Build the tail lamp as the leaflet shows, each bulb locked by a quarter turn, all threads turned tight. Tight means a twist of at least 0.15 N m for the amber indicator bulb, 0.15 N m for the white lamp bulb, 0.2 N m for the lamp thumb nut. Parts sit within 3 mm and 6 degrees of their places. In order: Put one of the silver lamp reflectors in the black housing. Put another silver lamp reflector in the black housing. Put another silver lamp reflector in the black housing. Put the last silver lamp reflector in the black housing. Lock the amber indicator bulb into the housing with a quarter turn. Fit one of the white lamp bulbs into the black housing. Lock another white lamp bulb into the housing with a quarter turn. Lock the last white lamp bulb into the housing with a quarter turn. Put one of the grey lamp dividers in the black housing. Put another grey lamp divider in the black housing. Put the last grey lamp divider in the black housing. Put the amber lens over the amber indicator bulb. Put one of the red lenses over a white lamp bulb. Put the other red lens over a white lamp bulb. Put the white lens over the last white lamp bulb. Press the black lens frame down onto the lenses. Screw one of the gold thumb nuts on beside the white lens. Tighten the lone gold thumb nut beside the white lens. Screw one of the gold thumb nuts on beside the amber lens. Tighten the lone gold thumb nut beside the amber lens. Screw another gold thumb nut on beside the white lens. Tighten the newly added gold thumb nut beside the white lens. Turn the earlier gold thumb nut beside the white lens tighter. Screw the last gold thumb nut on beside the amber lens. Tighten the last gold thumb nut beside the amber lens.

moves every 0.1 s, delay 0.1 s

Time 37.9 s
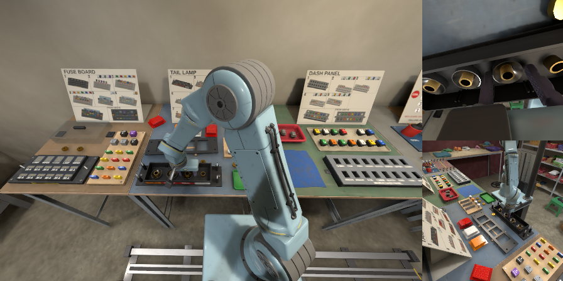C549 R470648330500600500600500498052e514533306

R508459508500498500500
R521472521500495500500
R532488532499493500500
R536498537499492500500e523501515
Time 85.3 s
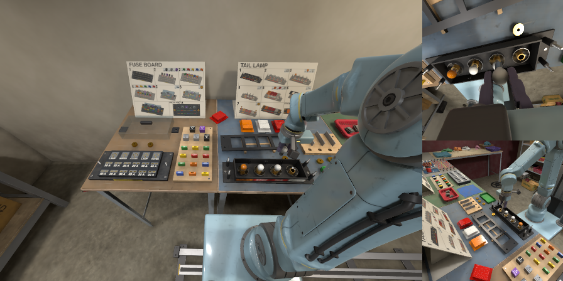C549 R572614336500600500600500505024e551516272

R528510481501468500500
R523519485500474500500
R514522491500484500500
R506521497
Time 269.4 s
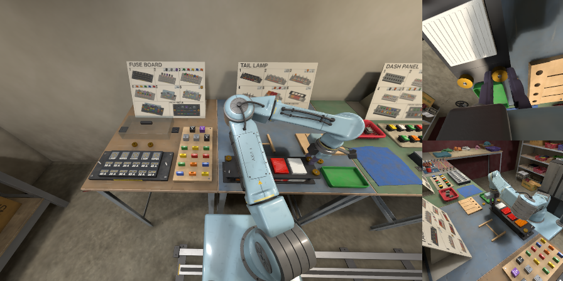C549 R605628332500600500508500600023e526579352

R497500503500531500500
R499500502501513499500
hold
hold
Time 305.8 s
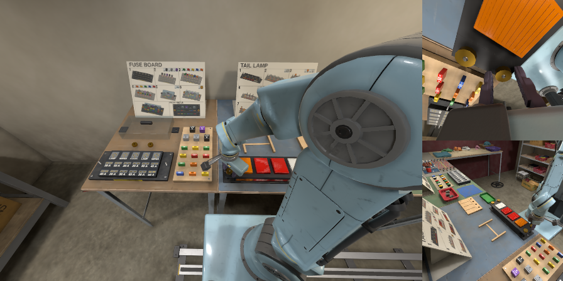C549 R517628325500600500575500434035e537517274

R497500493500445500500
R499500492500446500500
R500500492500448500500
R502500493500447500500
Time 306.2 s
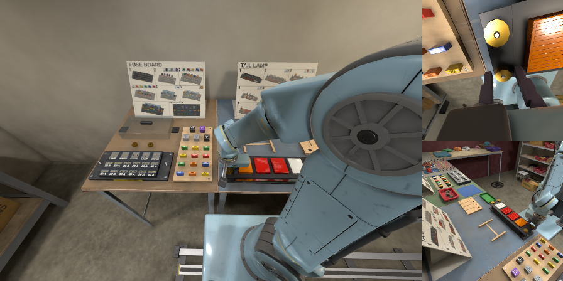C549 R516628322500600500600500510035e539517273

R503500494500447500500
R504500494500448501500
R506500495500450501500
R506500496500451500500
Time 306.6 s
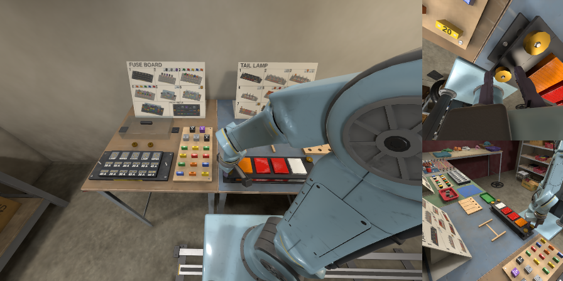C549 R518628319500600500563500578035e542516271

R506500498500451500500
R507500499500452500500
R507500500500453500500
R506500501500454501500
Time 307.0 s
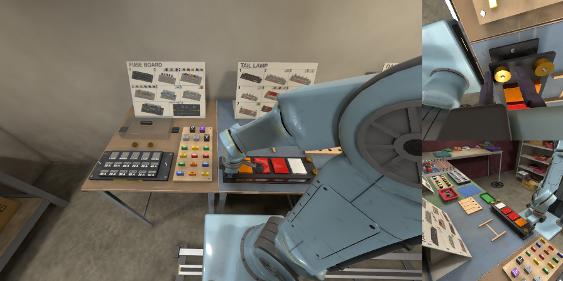C549 R521628318501600500494500600035e544516269

R505500502500459501500
R503500503500470500500
R501500504500483500479
R499500503500498500500
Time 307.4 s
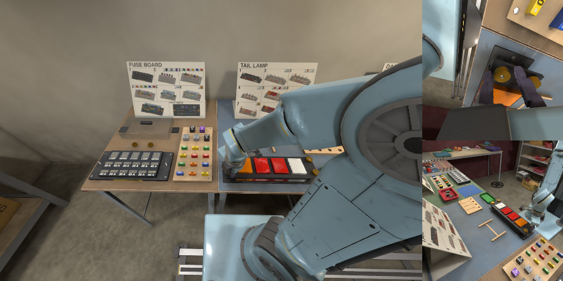C549 R522628319500600500444500583035e544516269

R498500501500514500500
R496500500500530500500
R495500499500542500500
R494500500500548500500
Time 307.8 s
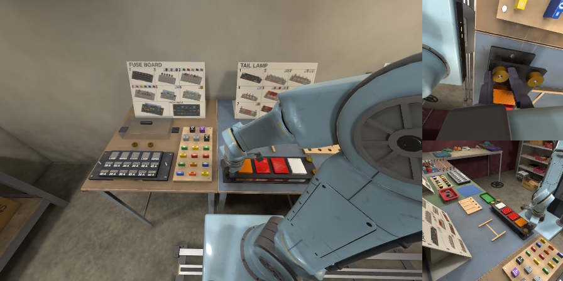C549 R521628319500600500470500595025e544516270

R494500501500549499500
R494500502500549499500
R495500503500549500500
R495500503500550500500
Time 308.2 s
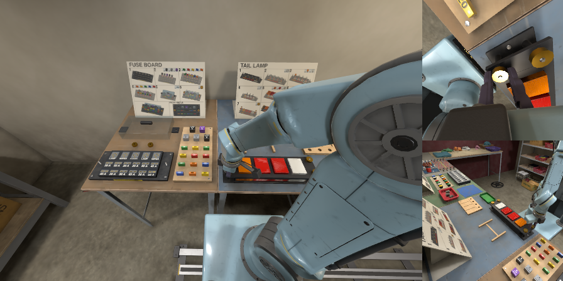C549 R519628319500600500541500591025e543516271

R496500504500551500500
R496500505500552500500
R497500506500552499500
R498500506500552499500e493501501
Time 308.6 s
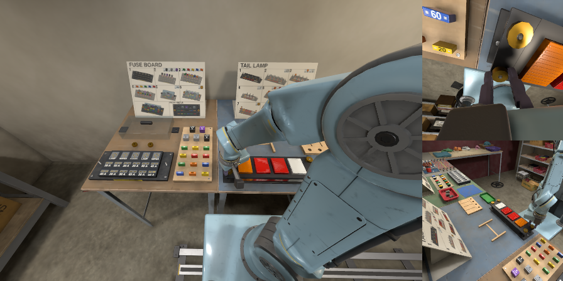C549 R518628321500600500593500538025e541516272

R499500506500553500500e493501500
R501500506500557500500
R502500506500556499500
R503500505500554499500
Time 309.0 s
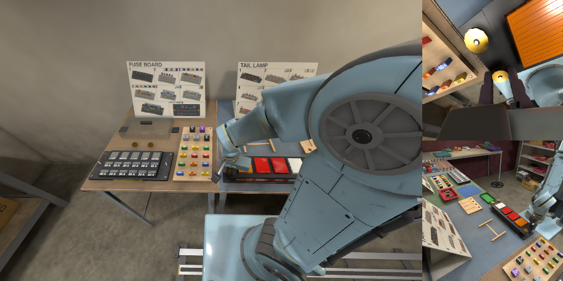C549 R518628323500600499592500460024e539517272

R503500504500553500500
R504500504500553500500
R504500503500554499500
R505500502500555499500
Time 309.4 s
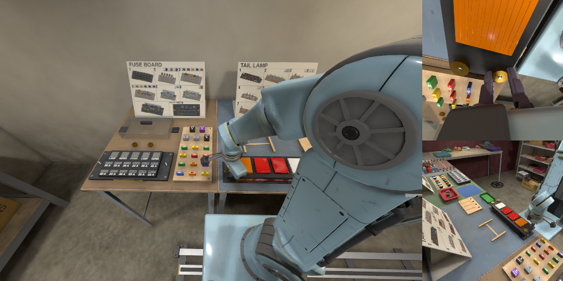C549 R519628325500600500535500407023e538517273

R505500501500553500500
R505500499500545500500
R502500499500525500500
R500500499500508500500
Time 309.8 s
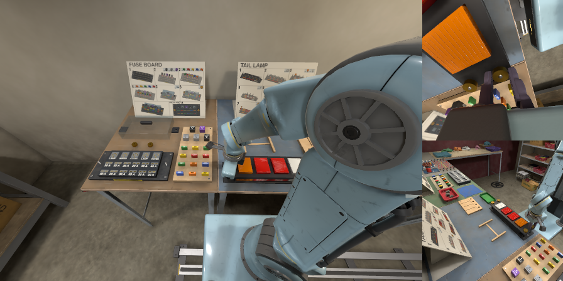C549 R521628325500600500468500405025e538517273

hold
hold
R502500499500520500500
R504500498500539500500
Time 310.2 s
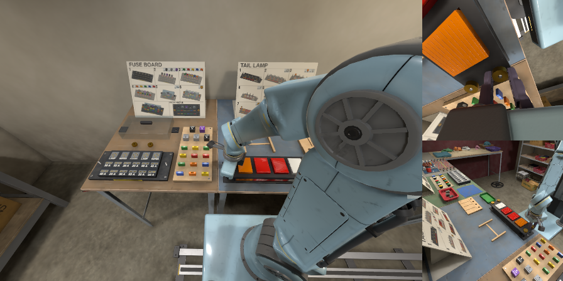C549 R521628325500600500462500407024e538517273

R503499498500530500500
R501499499500513500500
hold
hold
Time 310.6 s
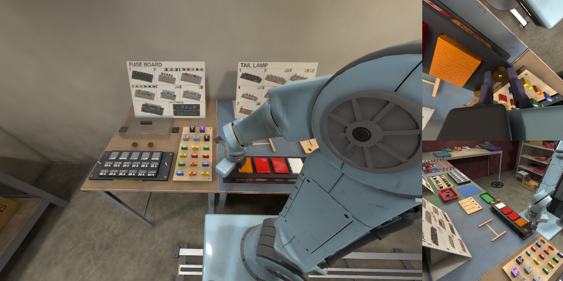C549 R522628324500600500433500426024e539517272

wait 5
R499499500499501501511
hold
R499499500500501500500
hold
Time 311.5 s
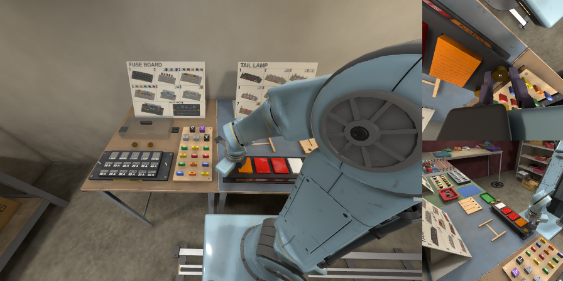C549 R522628324499600500433499426032e539517272

R500496500
R502489502
R508482502500498500500
R519477501500496500500
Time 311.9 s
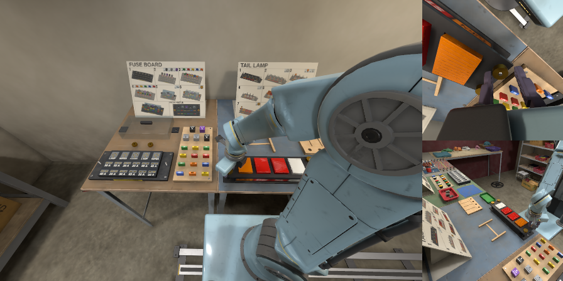C549 R523626325500600500432500426035e541516271

R531480500500493500500
R542490500500491500500e533500488
R548498500500489500500e529501491
R550500499500488500500e523502491
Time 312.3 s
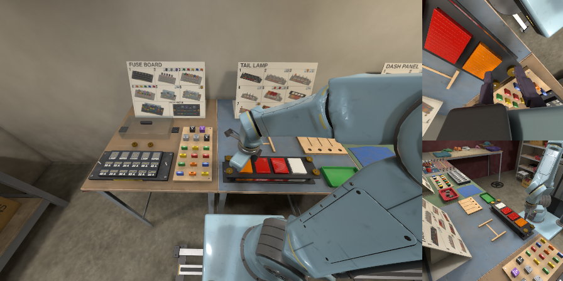C549 R535618325499600500440500420035e556516265

R551500499500489499500e519503491
R552501499500489499500e516503493
R551501500500489500500e514502495
R551500500500489500500e512502497
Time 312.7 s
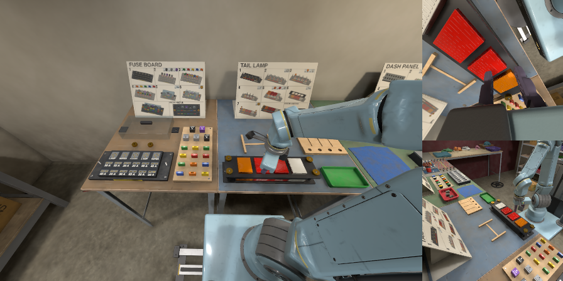C549 R557618324499600500454500411035e565517261

R551500500500488499500e513503498
R551500500500488499500e518504499
R551500500500489499500e525506498
R552500500500489499500e531509496
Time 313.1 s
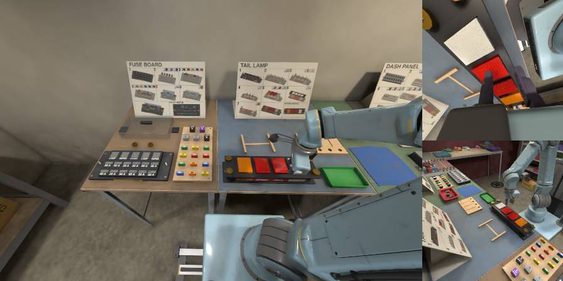C549 R580618324499600500471500404035e573518259

R549502500500489499500e534512495
R545506500500490499500e534513496
R534511500500492499500e529512500
R517517500e521509505
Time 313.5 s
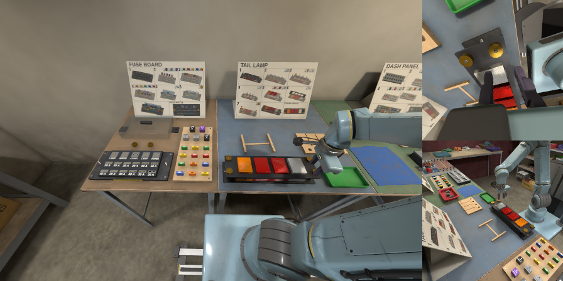C549 R601619324500600500487500401035e588523257

R504519499e514506507
R500516497e507503505
R500510496500500500479e503501502
R499504498
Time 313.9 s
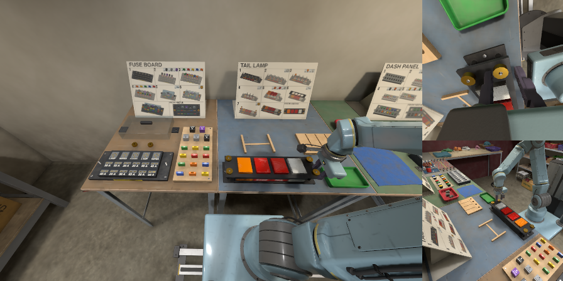C549 R605627323500600500490500400035e595526259

hold
hold
hold
hold
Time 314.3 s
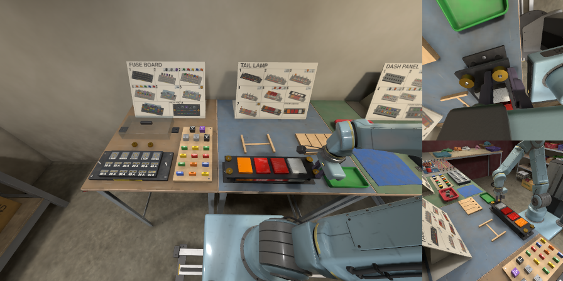C549 R605628323500600500490500400024e595527259

R500502498500509500500
R502502498500527500500
R504502497499541500500
R504501497499547500500
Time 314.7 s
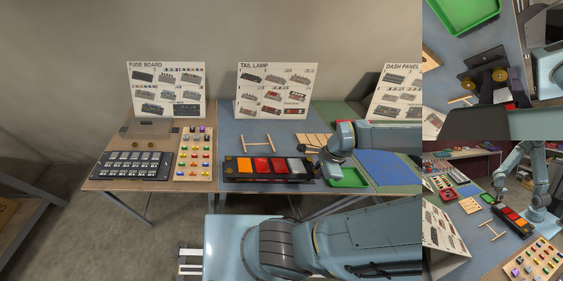C549 R606628323500600501473501404023e593526260

R504501496500548500500
R503501495500548500500
R502501495499549500500
R501501495499548500500
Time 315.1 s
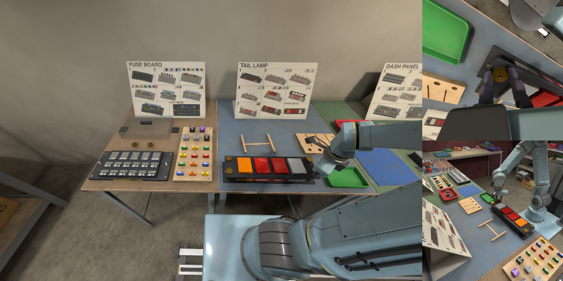C549 R607628321500600500418500443025e586523264

R500500496500539500500
R500500497500520500500
hold
hold
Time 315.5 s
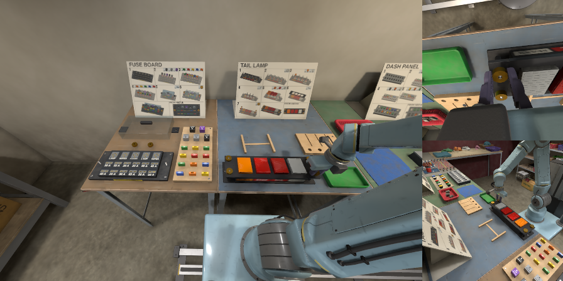C549 R608628320500600500400500492023e582521266

R500500498500522500500
R500500496500541500500
R499500497500531500500
hold
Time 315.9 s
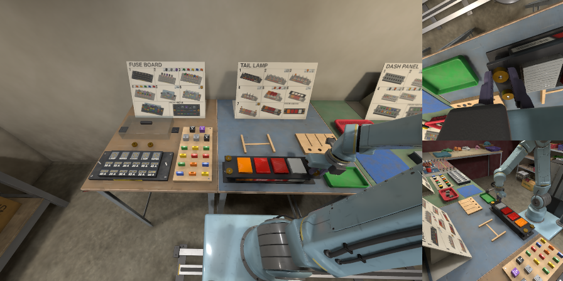C549 R608628319500600500402500522025e580521267

hold
R500500500500501500500
hold
R500500500500501500510
hold
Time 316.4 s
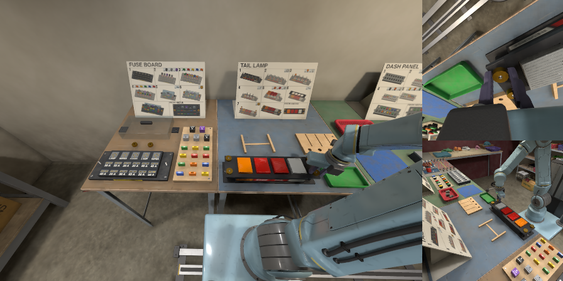C549 R608628319500600500405500531025e579520267

hold
hold
R500499500
R502494500
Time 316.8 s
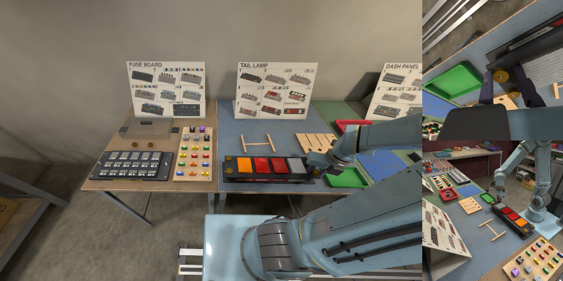C549 R608628318500600500405500532035e579520267

R503488499
R503476499
R501465500500500500537
R500460500
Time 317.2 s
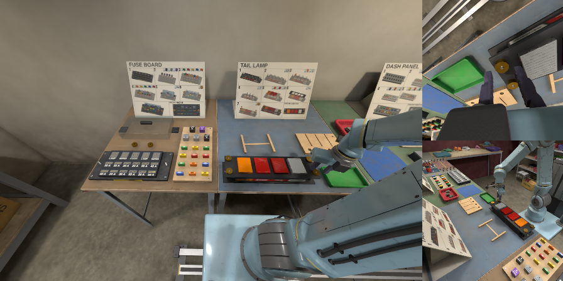C549 R609620318500600500405500532035e574519266

R500461500
R500470500
R500481500
R500491500
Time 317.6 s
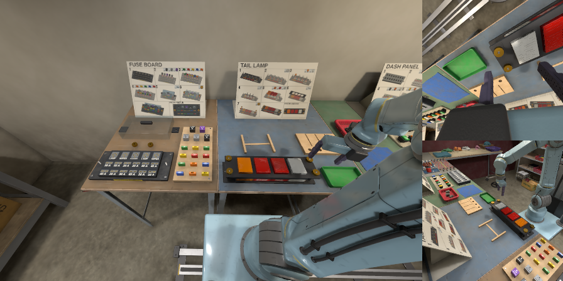C549 R609605318500600500405500532072e559516266

R500497500
hold
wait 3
R500501500
hold
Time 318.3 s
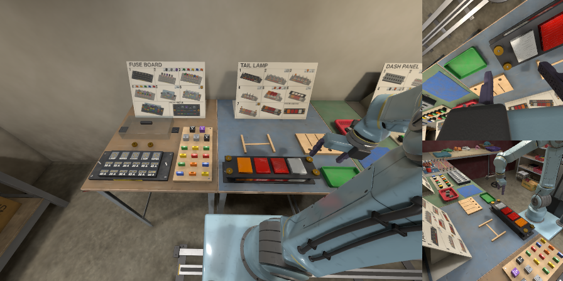C549 R609604318500600500405500532072e557516267

hold
hold
hold
hold
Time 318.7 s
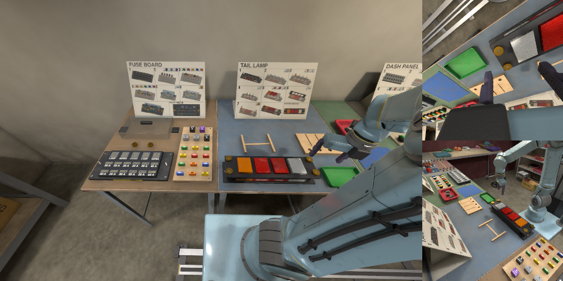C549 R609604318500600500405500532072e558516266

hold
hold
hold
hold
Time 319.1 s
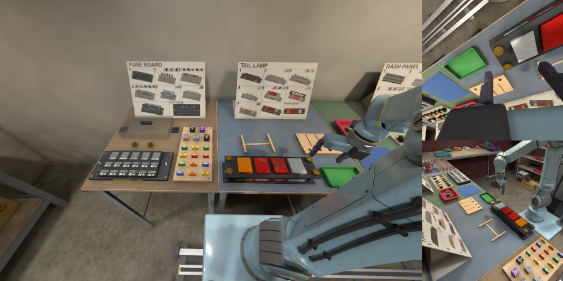C549 R609604318500600500405500532072e557516266

done
